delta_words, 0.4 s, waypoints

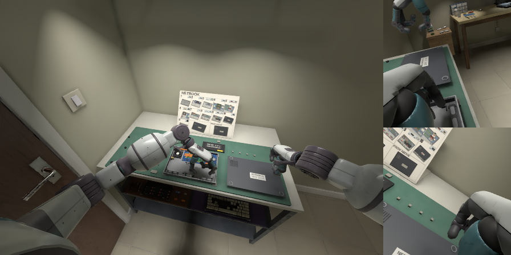R 395 581 389, 1 100 7, 22 -7 97, 16, tips 24 33 133, 26 84 136, 9 54 93. L 58 668 401, 2 94 -34, -99 6 9, 38, tips 22 -18 144, 22 -98 145, 8 -54 92. Base. Head 13 41. Camera 722, 0 65 76, 100 0 0

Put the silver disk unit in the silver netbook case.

R right 0 tipaway 0 open 1t500500500i500500500m500500500 L left 88 up 2 away 79 tipaway 2 ccw 29 tipleft 2 close 1t500500500i500500501m500500500 B500500500 E500500
